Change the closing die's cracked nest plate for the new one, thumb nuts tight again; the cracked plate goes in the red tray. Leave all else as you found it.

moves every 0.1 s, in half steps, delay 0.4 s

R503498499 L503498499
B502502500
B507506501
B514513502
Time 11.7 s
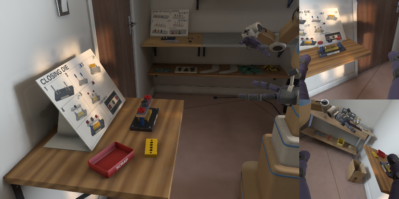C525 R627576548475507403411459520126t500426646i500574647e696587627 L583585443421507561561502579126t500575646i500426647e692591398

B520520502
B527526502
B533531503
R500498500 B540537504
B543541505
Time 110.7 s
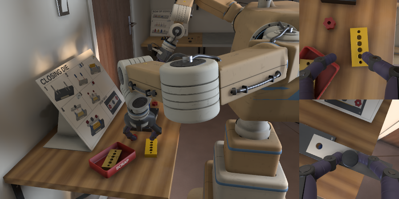C525 R498596511450587492485500599020t500482645i500519646e549507561 L492614419502589546600501494042t500529646i500471647e515538340

hold
hold
hold
hold
L500498500
hold
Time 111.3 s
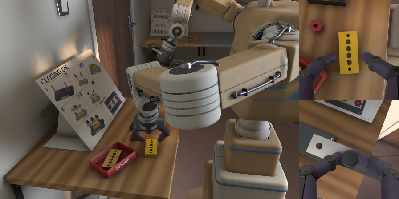C525 R498596511451587492485500599020t500482645i500519646e549507561 L496617420502588547600500494042t500529646i500471647e516540340

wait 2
L501500503t500505500i500495500
L502506505
L501512507
L503518510
L502522512
L503524510
L501522507
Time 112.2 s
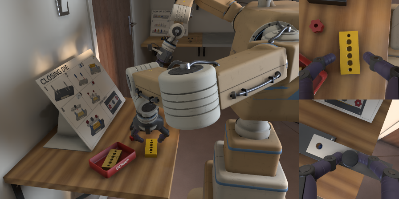C525 R498596511451587492485500599020t500482645i500519646e549507561 L495618421503588547600500494049t500533646i500468647e515541341

Rt500526487i500460476 L503518503
L502512501
L502506501
L502502501
hold
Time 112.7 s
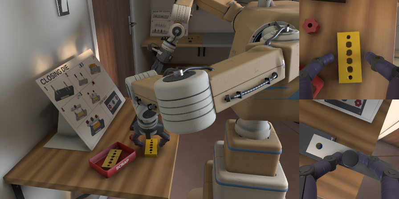C525 R498596511451587492485500599020t500482645i500519646e549507561 L495625423503588547600500494051t500534646i500466647e514545343

hold
Lt500495500i500505500
hold
Lt500495500
Lt500494500i500505500
Lt500494500i500505500
Lt500494500i500505500
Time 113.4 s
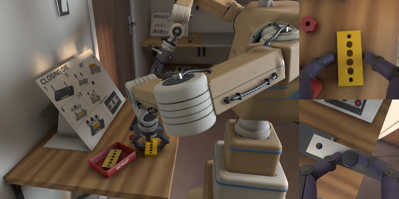C525 R498596511451587492485500599020t500482645i500519646e549507561 L495626423502588547600501494051t500534646i500467647e514545343

Lt500494500i500505500
L502500501500498500500t500498500i500501500
Lt500488496i500517495
L502500501500500500500t500477490i500533486
Lt500469485i500544477
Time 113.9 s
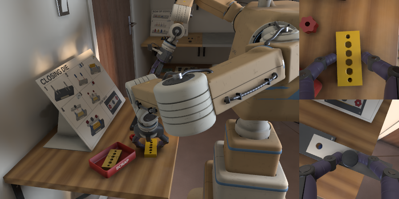C525 R498596511450587492485500599020t500482645i500519646e549507561 L495626423502588547600500494038t500527647i500472647e514545343

Lt500471487i500543478
L504494500
L504488500
L502472505t500474489i500540481
L499454513t500480493i500532487
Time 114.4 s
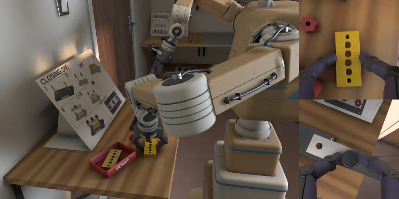C525 R498596511451587492485500599020t500482645i500519646e549507561 L495626423502588547600500495033t500523645i500474646e514546343

L497438529t500487496i500524492
L494424545500502500500t500488496i500522493e475458535
L493420564500504500500t500487496e465452555
L491426579500506500500
L491444591500506500500
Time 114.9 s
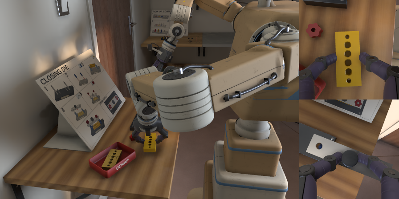C525 R498596511451587492485500599020t500482645i500519646e549507561 L495620425502588547600500495034t500524645i500474646e513543343

L489460601500508500500
L487476609500510500500
L486488613499512502500
L490502604501510503500t500483495i500526491e486494607
L491514589502508501500t500480493i500530488
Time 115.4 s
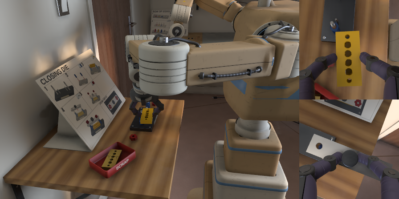C525 R498596511451587492485500599020t500482645i500519646e549507561 L493603444505588547600500491034t500525646i500474646e506533357

L494524562502506501500t500477491i500534485
L496532537501504503500t500474489i500538482
L498534516t500472487i500541479
L500526504t500471487i500543478
L503514499t500473489i500540481
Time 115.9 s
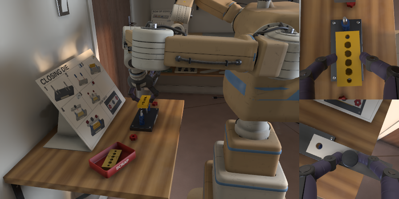C525 R498596512450587492485500599020t500482645i500519646e549508561 L490604472510588546598499481034t500524646i500474646e501532389

Lt500480492i500532487
Lt500486496i500523493
L501498498t500487496i500522493
hold
hold
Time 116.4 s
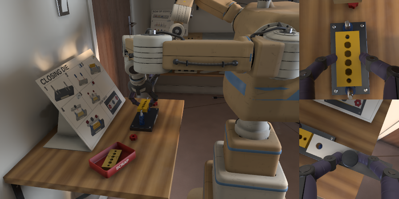C525 R498596512450587492485500599020t500482645i500519646e549508561 L490610474509588546598500480034t500524646i500474646e501536392

L503500499
L503504497
L505510498
L503516497499500502500
L503522499
L503526499
L503528497
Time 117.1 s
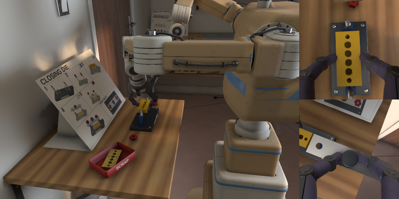C525 R498596512451587492485500599020t500482645i500519646e549508561 L490611474509588546598500480034t500525646i500474646e501537392

L503528497
L501524498
L503518499
L503512499
hold
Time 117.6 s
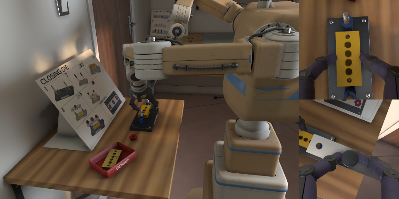C525 R498596512451587492485500599020t500482645i500519646e549508561 L490618474509589545598501480034t500525646i500474646e501542392

Lt500485495i500524492
Lt500482493i500528489
Lt500479492i500532487
Lt500476491i500536484
Lt500488496i500519494
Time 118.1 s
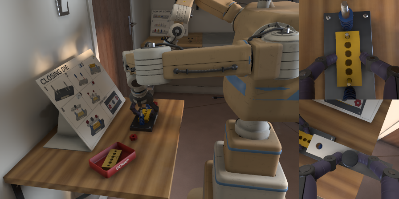C525 R498596512450587492485500599020t500482645i500519646e549508561 L490622474509589546598501480034t500525646i500474646e502544393

Lt500501500i500500501
Lt500503500i500498500
Lt500504500i500496500
Lt500503500i500496500
hold
Li500497500
Lt500502500
Lt500503500i500497500
hold
L503496497t500502501
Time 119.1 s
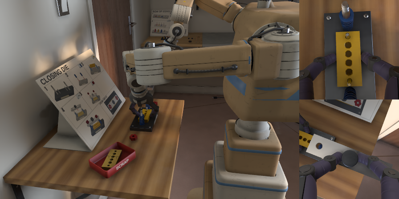C525 R498596512450587492485500599020t500482645i500519646e549508561 L490622475508589546598501480043t500529645i500469646e501544393

L503490497
L501476498t500501501i500500501
L501456498i500501500e501470498
R501496492 L500440489497502501500i500502500e499458497
R499496480 L495432474495504502500e500450489
R495496459 L490438455490506503500
R490494435 L482448434482510506500
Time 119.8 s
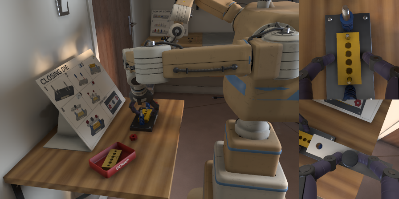C525 R498596512451587492485500599020t500482645i500519646e549507561 L490618474508589546598501480046t500531646i500468647e501541392

R486496412 L479466420473514508500
R484496396 L475482408465518512500
R484498392 L475500409463520511500
R486502401e474508401 L478522417461520510500e507476531
R490508420 L484540435466518510500
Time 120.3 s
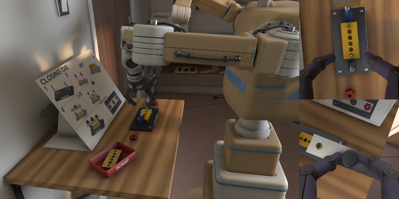C525 R495596499451587492485500599020t500482645i500519646e542507549 L486604461507594534596503473045t500531646i500469646e502527388

R492512445 L490550455474514506500
R497516466 L494548472481510503500
R499514487 L497538486488506502500
R503508499 L500522494495502502500
hold
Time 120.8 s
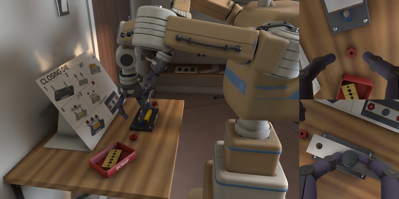C525 R491598478451587493485500599020t500482645i500519646e536508528 L480610443501600507591502458045t500531646i500469646e503522392

L504500500
hold
hold
R502498501501502498500 L504502502
R500500500 L504506502
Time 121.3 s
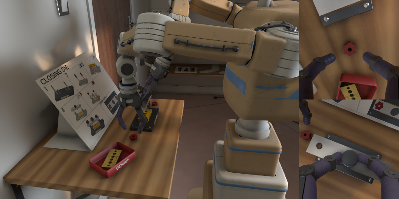C525 R490601475451587492485500599020t500482645i500519646e534511524 L479617440500600500589500455045t500531646i500469646e503526396

R500506500501502498500 L504514500500502500500
R502512501 L503520499
R504516502 L503522499
R504516502 L504522500
R503516499 L504520500
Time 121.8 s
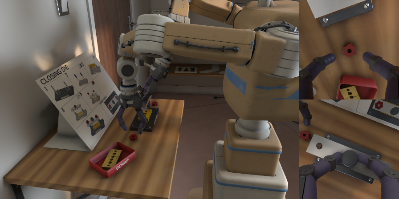C525 R490602475452587493486500599020t500482645i500519646e534512523 L479619440500600500589500455045t500531646i500469646e502528396

R503516499 L503516499
R502510501 L503510499
R504506502 L502504501
hold
hold
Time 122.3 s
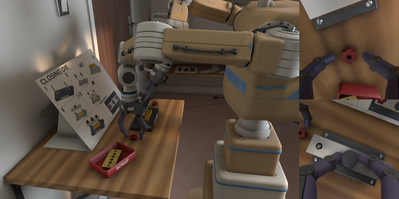C525 R490608474452587493486500599020t500482645i500519646e533515522 L479625440501600500589500454045t500531646i500469646e502532397

hold
R502500501t500513495i500478491 Lt500487500i500511501
Rt500499500i500499500
Rt500498500i500502500 Lt500487499i500512500
Rt500496500i500504500 Li500506499
Rt500490500i500509500 Lt500497499i500505498
Rt500488501i500511501 Lt500494498i500510497
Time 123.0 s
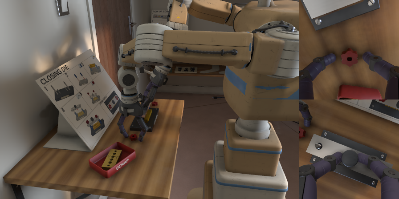C525 R490609475452587493486500599021t500482645i500520646e532516523 L479626440500600500589500454036t500525647i500473647e502532397

Rt500487501i500511501 Lt500493497i500512496
Rt500490501i500510501
R504496500i500508501 L503494499
R506490500i500504501 L503486499t500493498
R508478508t500505499i500494499 L504468502500498500500
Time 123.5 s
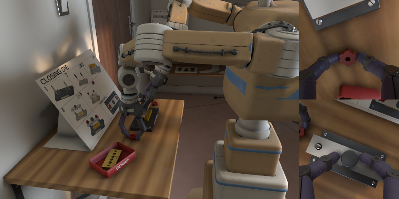C525 R490609475452587493486500599039t500472645i500527646e532516523 L479626440500600500589500454026t500519646i500477647e502532397

R511466520502498501500t500510499i500486498 L506446502499496502500e506464502
R514462538504492500500t500504500i500496500 L506428511499492502500
R519466560507486499500t500502500i500497500 L512416524500488500500
R522474583513480501500t500498501i500504501 L518420546501486498500e517452537
R527490602517474501500 L525440565498484499500e524462564
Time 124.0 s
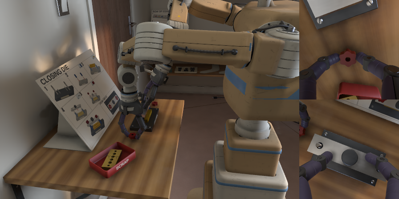C525 R491606476452587493486500599048t500467646i500532646e534513525 L479622440500600500589500455025t500519646i500477647e502528396

R528502605520470499500 L529464572498484499500e524482573
R528510596518468499500i500502500 L529486570500486500500e521504569
R523510575515474500500 L522500552500490500500e516510550
R516506550511482500500 L514506529
R508500527508490501500 L506504511502498501500
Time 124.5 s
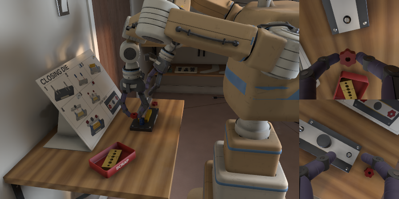C525 R497600495453588494469490595042t500470646i500529646e540507544 L483604450500600500594500466025t500519646i500477647e507518406

R503498508 L504500502
hold
hold
hold
hold
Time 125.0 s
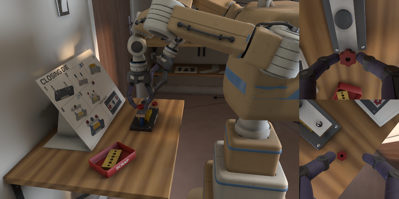C525 R501602510453588495453480586044t500470646i500530646e545508555 L487605461500600500596500472025t500519646i500477647e510519413

hold
R502496494 L502498494
hold
hold
hold
L506498496
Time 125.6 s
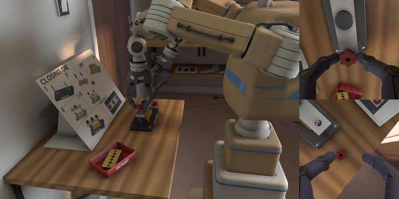C525 R501603510453588495453480586044t500470646i500530646e545508555 L487605460500600500596500472025t500519646i500477647e510519413

L508500497
L506506496
L503510497
L503510497
L503508497500502500500
L503502497500520500500
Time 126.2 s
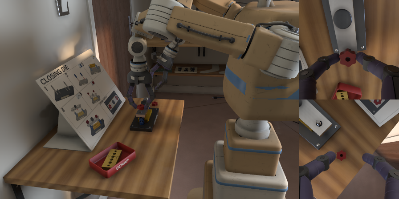C525 R501602510453588495453480586044t500470646i500530646e545508555 L487605460500600500596500472025t500519646i500477647e509520412

L504500495500542500500
L502500494500574500500
L502500494500600500500e510478508
L502500494500614500500
L502500494500618500500
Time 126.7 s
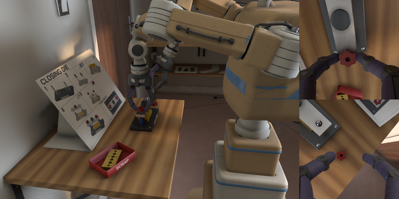C525 R501602510453588495453480586044t500470646i500530646e545508555 L487607460500600500594500467025t500519646i500477646e509521413

L500500496501618498500
L500498496501614498500
L502498496500616500500e503500508
L502500496500616500500e500506504
L502500496500616500500e498508504
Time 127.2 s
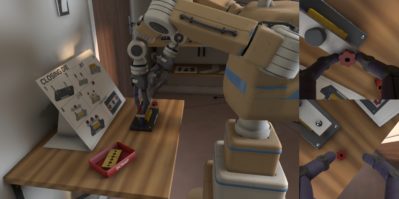C525 R501602510453588495453480586044t500470646i500530646e545508555 L487607460500600500526500403025t500518646i500477646e511514414

L501500498500616500500e500506504
L501500498500616500500e500506504
L501500498500618500500e501506507
L501498498500616500500e500506504
L503498499500616500500e500506504
